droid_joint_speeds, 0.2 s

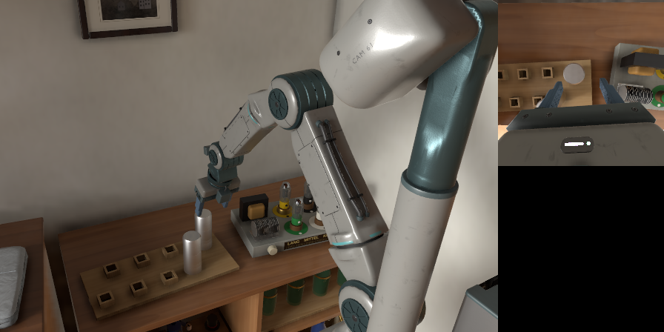R joints -3 37 -1 101 -1 20 1, 662 28 161, 37 1 -93, 4 -100 1, 72. Torso joints 496. Base. Camera -322 501 921, 74 -45 -50, -50 -87 3

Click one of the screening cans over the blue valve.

[-0.10, 0.08, -0.02, -0.06, 0.00, -0.02, 0.08, 0.35, 0.000, 0.000, 0.000, 0.00]
